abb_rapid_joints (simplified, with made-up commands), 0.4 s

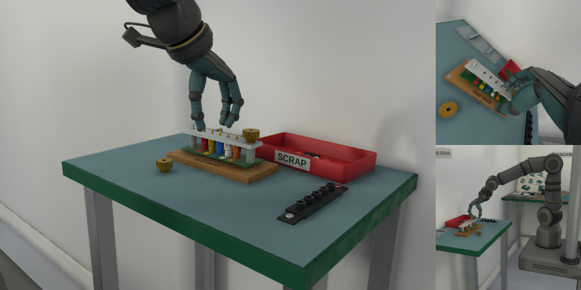R joints 28 -10 37 122 -10 30 25, 457 64 84, 0 1 -100, 99 -13 0, 36, tips 13 15 104, 20 64 105, 5 63 106. Torso joints 386. Base. Camera 39 -319 206, 72 64 -27, 67 -74 0
MoveAbsJ [28.0,-9.5,37.4,122.3,-9.7,29.9,25.2], v10, fine, tool0;
g_MoveTo 36.1;
Set_thumb [12.7,14.7,104.3];
Set_index [19.7,63.6,105.1];
Set_middle [5.4,63.3,105.5];
Set_torso [386.2];
Set_base [0.0,0.0,0.0];

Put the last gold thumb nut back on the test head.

MoveAbsJ [13.2,-10.7,23.3,128.2,13.8,25.2,-12.9], v150, fine, tool0;
g_MoveTo 35.8;
Set_thumb [12.5,14.5,104.5];
Set_index [19.7,63.4,105.0];
Set_middle [5.4,63.9,105.7];
Set_base [0.1,-0.1,0.0];
